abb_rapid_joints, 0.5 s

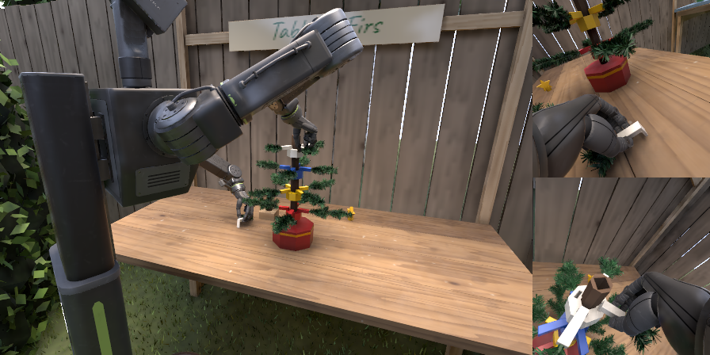R joints 126 26 -120 113 72 -69 113, 530 -66 360, 10 12 -99, 94 -35 6, 9, tips 11 26 105, 20 47 106, 5 48 105, -8 37 47, -18 35 43. L joints 64 45 -103 69 138 -49 -66, 469 201 31, -36 -17 -92, -41 91 -1, 7, tips 13 -28 105, 20 -48 105, 6 -49 105, -8 -34 51, -18 -33 46. Torso joints 709. Base. Camera -164 -704 541, 62 73 -29, 77 -64 0
T_ROB_R: MoveAbsJ [125.7,26.2,-119.7,113.4,71.9,-69.4,113.4], vmax, fine, tool0;
T_ROB_R: g_MoveTo 9.4;
T_ROB_R: Set_thumb [11.3,25.7,105.0];
T_ROB_R: Set_index [20.3,46.9,106.4];
T_ROB_R: Set_middle [4.7,48.4,105.3];
T_ROB_R: Set_ring [-8.3,36.5,46.7];
T_ROB_R: Set_little [-18.4,34.8,43.2];
T_ROB_L: MoveAbsJ [64.3,45.4,-103.0,69.0,137.9,-48.8,-65.8], vmax, fine, tool0;
T_ROB_L: g_MoveTo 7.1;
T_ROB_L: Set_thumb [12.7,-28.3,104.6];
T_ROB_L: Set_index [19.8,-47.6,105.4];
T_ROB_L: Set_middle [5.7,-48.5,105.1];
T_ROB_L: Set_ring [-8.2,-33.8,50.7];
T_ROB_L: Set_little [-17.9,-33.5,45.5];
Set_torso [709.3];
Set_base [0.0,0.0,0.0];

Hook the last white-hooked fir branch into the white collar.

T_ROB_R: MoveAbsJ [126.8,27.0,-119.2,113.6,73.2,-70.0,112.0], vmax, fine, tool0;
T_ROB_R: g_MoveTo 33.3;
T_ROB_R: Set_thumb [12.2,13.1,103.9];
T_ROB_R: Set_index [19.3,62.8,105.3];
T_ROB_R: Set_middle [4.7,63.9,105.2];
T_ROB_R: Set_ring [-8.3,35.5,49.7];
T_ROB_R: Set_little [-17.4,32.8,46.1];
T_ROB_L: MoveAbsJ [74.6,54.6,-105.8,84.1,131.5,-44.5,-50.0], vmax, fine, tool0;
T_ROB_L: g_MoveTo 0.0;
T_ROB_L: Set_thumb [14.9,-45.2,98.2];
T_ROB_L: Set_index [17.9,-38.6,101.8];
T_ROB_L: Set_middle [4.6,-42.2,102.1];
T_ROB_L: Set_ring [-8.2,-34.8,48.0];
T_ROB_L: Set_little [-18.0,-35.4,42.9];
Set_base [0.0,0.1,0.0];
